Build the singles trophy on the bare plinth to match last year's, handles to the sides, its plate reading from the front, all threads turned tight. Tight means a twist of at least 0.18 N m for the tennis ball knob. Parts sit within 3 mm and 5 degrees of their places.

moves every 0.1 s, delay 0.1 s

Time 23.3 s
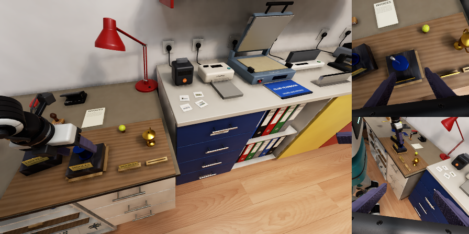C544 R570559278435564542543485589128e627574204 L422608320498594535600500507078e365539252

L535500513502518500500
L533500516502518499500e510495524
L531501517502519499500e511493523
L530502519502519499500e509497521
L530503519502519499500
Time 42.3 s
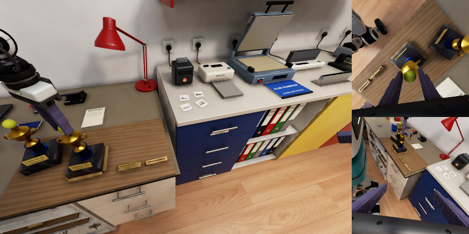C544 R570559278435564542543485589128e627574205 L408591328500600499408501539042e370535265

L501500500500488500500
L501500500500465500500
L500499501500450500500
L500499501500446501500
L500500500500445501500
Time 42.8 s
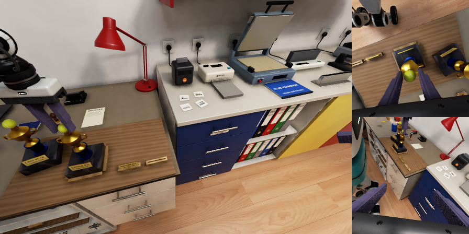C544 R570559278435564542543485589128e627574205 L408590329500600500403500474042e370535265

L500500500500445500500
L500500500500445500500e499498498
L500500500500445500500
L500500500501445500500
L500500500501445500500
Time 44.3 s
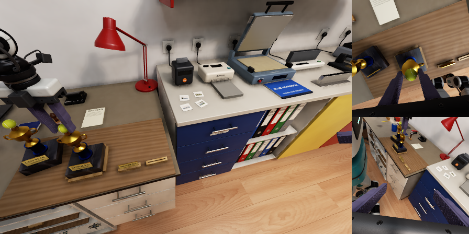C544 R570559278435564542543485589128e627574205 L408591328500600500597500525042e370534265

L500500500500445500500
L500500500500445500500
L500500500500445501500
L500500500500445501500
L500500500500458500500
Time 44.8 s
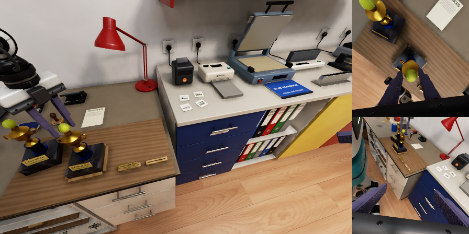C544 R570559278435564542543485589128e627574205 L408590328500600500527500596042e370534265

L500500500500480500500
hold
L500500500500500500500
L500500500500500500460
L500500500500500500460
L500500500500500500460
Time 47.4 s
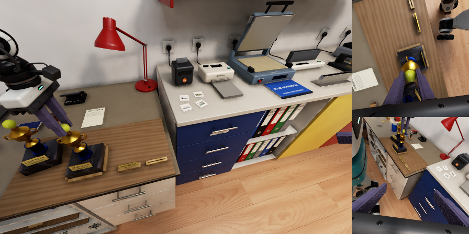C544 R570559278435564542543485589128e627574204 L409591329500600500489500401030e370534265

L498500499500555500500
L498500499500556500500
L498500499500556501500
L498500499500556501500
L498500500500555500500
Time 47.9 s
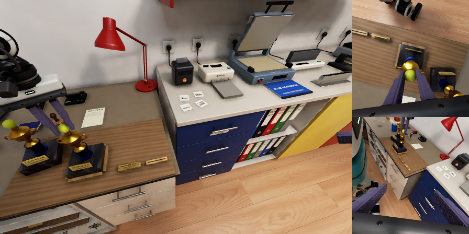C544 R570559278435564542543485589128e627574204 L408591329500600500408500460030e370535265

L499500500500555500500e500496499
L499500500500555500500
L499500500500543500500
L499500500500521500500
hold
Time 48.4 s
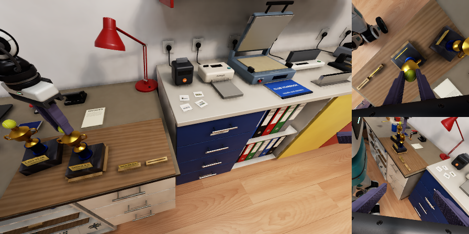C544 R570559278435564542543485589128e627574204 L408591329500600500408500539030e370535265

hold
L499500500500499500512
hold
hold
hold
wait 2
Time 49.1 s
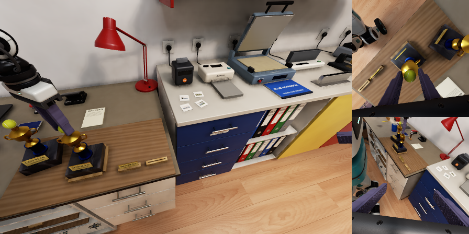C544 R570559278435564542543485589128e627574204 L408591329500600500408500538042e370535265

L501500500500497500500
L501500500500477500500
L500500500500456500500
L500500500500447500500
L500500500500445500500
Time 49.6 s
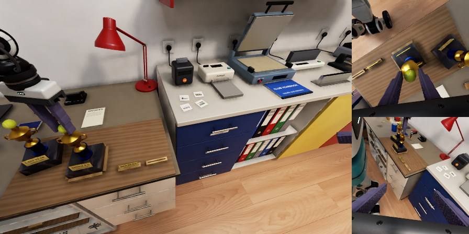C544 R570559278435564542543485589128e627574205 L408591329500600500400500495042e370535265

L500500500500445500500
L500500500500445500500e500496499
L500500499500445500500
L500499500500445500500
L500500500500445500500
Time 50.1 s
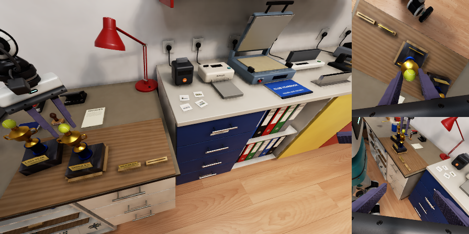C544 R570559278435564542543485589128e627574205 L408591328500600500454500411042e370534265

L500500500500445500500
L500500500500445500500
L500500500500445500500
L500500500500445500500e500496499
L500500500500445500500
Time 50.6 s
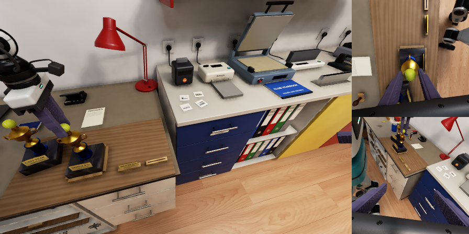C544 R570559278435564542543485589128e627574205 L408591328500600500554500416042e370534265

L500500500501445500500
L500500500500445500500
L500500500500445500500
L501500500500445500500
L500500500500445500500
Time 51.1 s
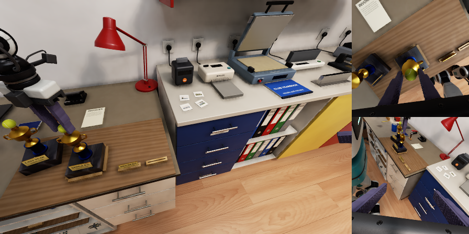C544 R570559278435564542543485589128e627574205 L408591328500600500600500505042e370534265

L500500500500445500500
L500500500500445500500e500498500
L500500500500445500500
L500500500500445500500
L500501500500449500500
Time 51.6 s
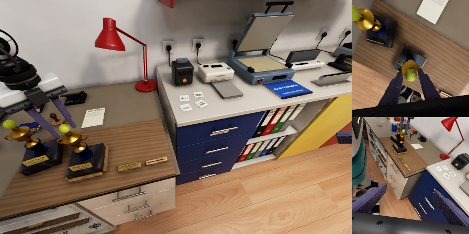C544 R570559278435564542543485589128e627575204 L408591329500600500546500589042e370535265

L500500500500469500500
L500500500500489500500
hold
L500500500500500500460
L500500500500501500460
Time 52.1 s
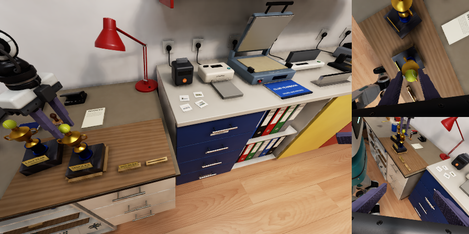C544 R570559278435564542543485589128e627574204 L408591328500600500509500600042e370535265

L500500500500501500460
L500500499499500500469
L500500499500504500500e500496499
L500500499500523500500
L500500499500544500500
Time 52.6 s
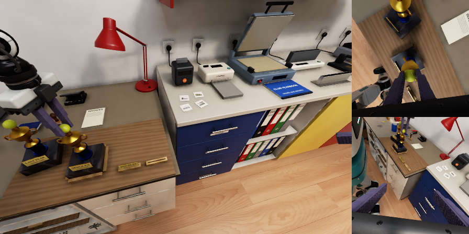C544 R570559278435564542543485589128e627574204 L408591329500600500516500599030e370534265

L500500499500554500500
L500500499500555500500
L500500499500555500500
L500500498500556500500
L499500498500556500500e500497499
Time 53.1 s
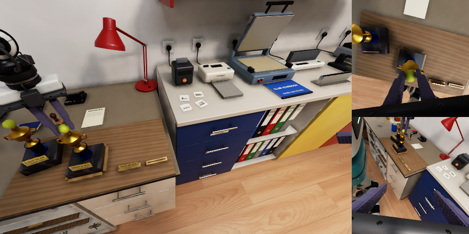C544 R570559278435564542543485589128e627574204 L408591329500600500592500540030e370535265

L499500498500555500500
L499500498500555500500
L499500498500555501500
L499500498499555501500
L499500498499556501500
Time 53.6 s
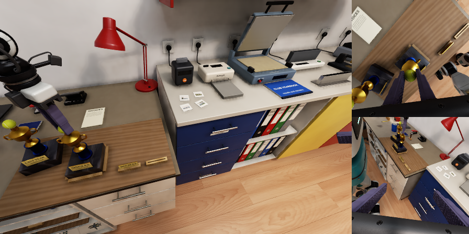C544 R570559278435564542543485589128e627574204 L408591329501600501581500441030e370535265

L499500498500556501500
L499500499500555500500e500497499
L499500499500555501500
L499500499500556501500
L499500499500556500500
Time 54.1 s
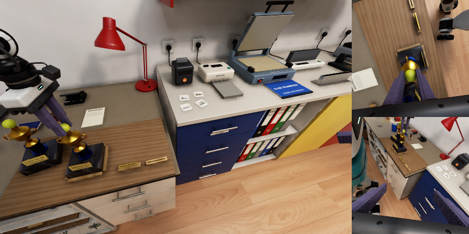C544 R570559278435564542543485589128e627574205 L408591329500600500489500401030e370534265

L499500499500555500500
L499500499500555500500
L499500499500555500500
L499500499500555500500e500499500
L499500500500555500500
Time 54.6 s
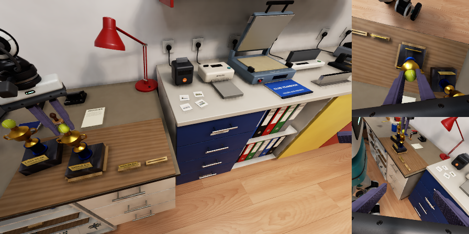C544 R570559278435564542543485589128e627574204 L408591329500600500408500460030e370535265

L499500500500555500500
L499500500500551500500
L499500500500532500500
hold
hold
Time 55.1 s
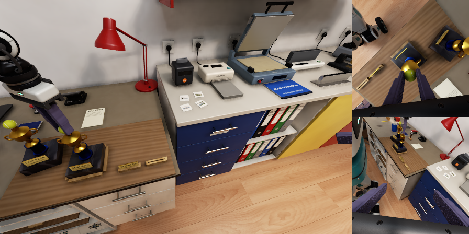C544 R570559278435564542543485589128e627574204 L408591329500600500408500539030e370536265

L500500499500500500500
hold
L500500500500500500512
hold
hold
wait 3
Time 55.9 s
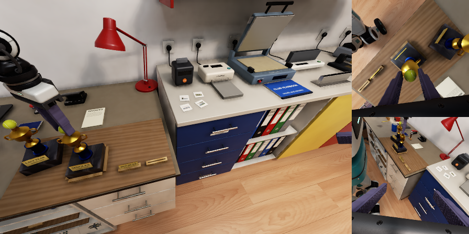C544 R570559278435564542543485589128e627574204 L408591329500600500408500539042e370536265

L500500500500496500500
L500500500500477500500e500496499
L500500500500456500500
L500499500500447500500
L500500500500445500500
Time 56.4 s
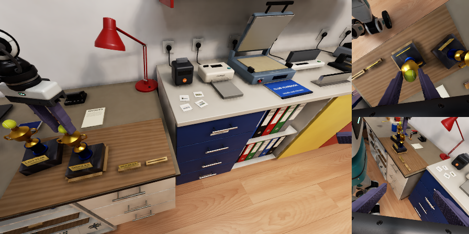C544 R570559278435564542543485589128e627574204 L408591329500600500400500495042e370535265

L500500500500445500500
L500500500500445500500
L500500500500445500500
L500500500500445500500e500496499
L500500500500445500500
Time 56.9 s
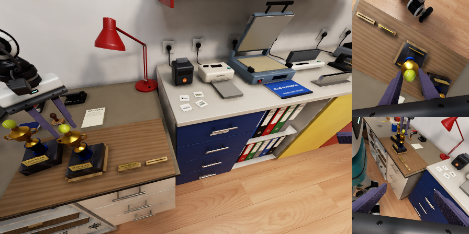C544 R570559278435564542543485589128e627574204 L408591329500600500454500411042e370535265

L500499500501445500500
L500500500500445500500
L500500500500445500500
L500500500500445500500
L500500500500445500500
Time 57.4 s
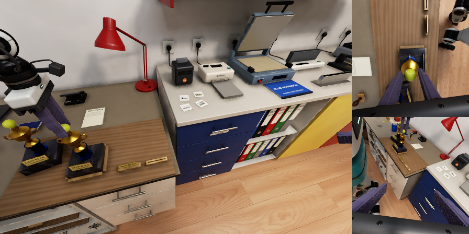C544 R570559278435564542543485589128e627574204 L408591329500600500554500416042e370535265

L500500500500445500500e500496499
L500500500500445500500
L500500500501445500500
L500501500500445500500
L500500500500445500500
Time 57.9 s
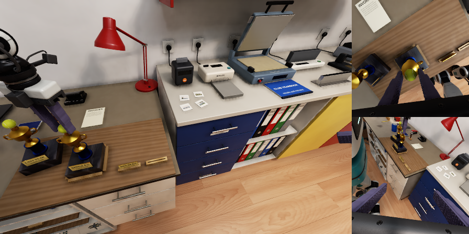C544 R570559278435564542543485589128e627574205 L408591329500600500600500504042e370534265

L500500500500445500500
L500500500500446500500
L500500500500446500500e500498500
L500500500500445500500
L500500500500448500500
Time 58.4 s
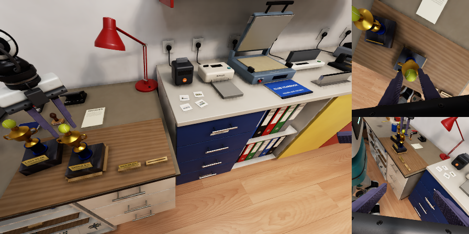C544 R570559278435564542543485589128e627574204 L408591329500600500547500588042e370534265

L500500500500468500500
L500500500500489500500
hold
L500500500500500500460
L500500500500501500460
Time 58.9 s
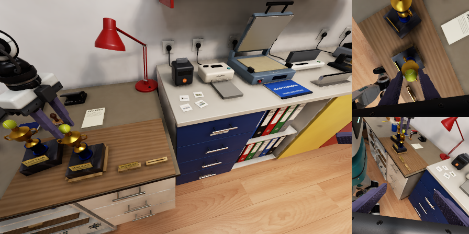C544 R570559278435564542543485589128e627574204 L408591329500600500509500600042e370535265

L500500500500501500460
L500500500500500500466
L500500499499504500500
L500500499499523500500
L500500499500544500500e500497499
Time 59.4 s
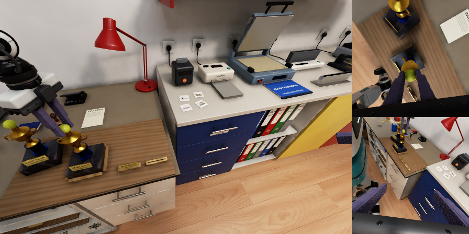C544 R570559278435564542543485589128e627574204 L408591329500600500524500597030e370535265

L500500499500553500500
L500500499500555500500
L500500499500556500500
L500500499500556500500
L499500499500555500500
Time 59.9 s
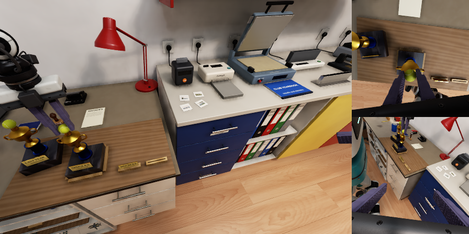C544 R570559278435564542543485589128e627574204 L408591329500600500596500529030e370534265

L499500499500555500500
L499500499500555500500e500497499
L499500499500555500500
L499500499500556500500
L499500499500556500500
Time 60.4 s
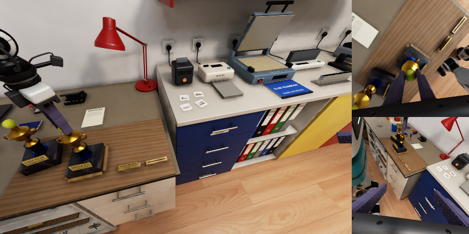C544 R570559278435564542543485589128e627574205 L408591329500600500573500432030e370534265

L499500499500555501500
L499500499500555501500
L499500499500555500500
L499500499500555500500e500499500
L499500499500555500500
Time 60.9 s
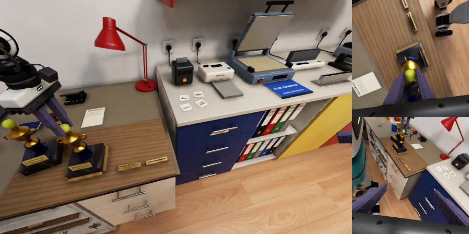C544 R570559278435564542543485589128e627574204 L408591329501600500478500402030e370535265

L499500499500556500500
L499500499500556500500
L499500500501555500500e500498499
L499500500501555500500
L499500500500555500500
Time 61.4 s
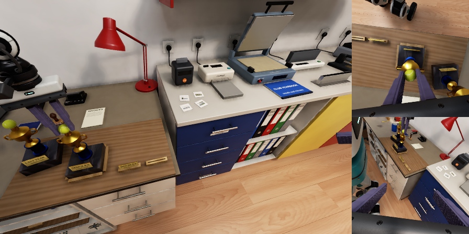C544 R570559278435564542543485589128e627574204 L408591329500600500405500470030e370535265

L499500500500555500500
L499500500500552500500
L499500499500532500500
L499500499500511500500
hold
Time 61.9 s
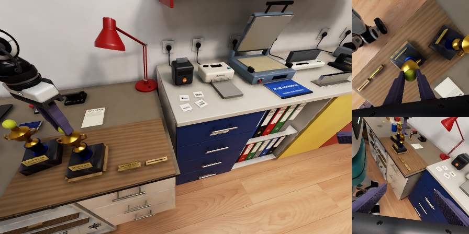C544 R570559278435564542543485589128e627574204 L408591329500600500408500539030e370536265

hold
L500500500500499500512
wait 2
L499500499500500500500
hold
L500500500
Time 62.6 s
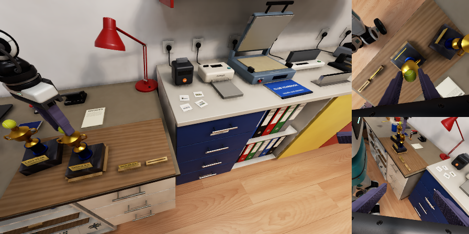C544 R570559278435564542543485589128e627574205 L408591328500600500408500539042e370536265

L501500501500496500500
L501500501500477500500
L500500500500457500500e500496499
L500500500500447500500
L500499500500445500500
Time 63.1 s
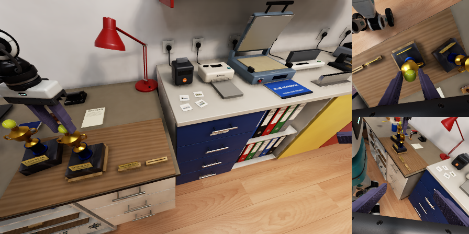C544 R570559278435564542543485589128e627574205 L408591329500600500401500485042e370534265

L500500500500445500500
L500500500500446500500
L500500500500446500500
L500500500500446500500
L500500500500445500500e499498498
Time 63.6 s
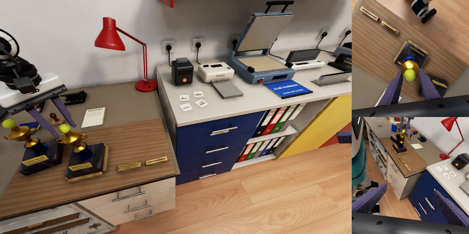C544 R570559278435564542543485589128e627574205 L408591329500600500462500408042e370535265

L500500500500445500500
L500500500500446500500
L500501500501446500500
L500500500501445500500
L500500500500445500500e500496499
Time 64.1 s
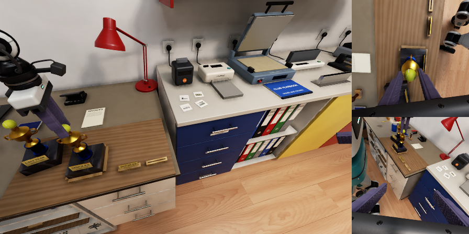C544 R570559278435564542543485589128e627574204 L408591329500600500560500420042e370535265

L500500500500446500500
L500499500500446500500
L500500500500445500500
L500500500500445500500
L500500500500446500500
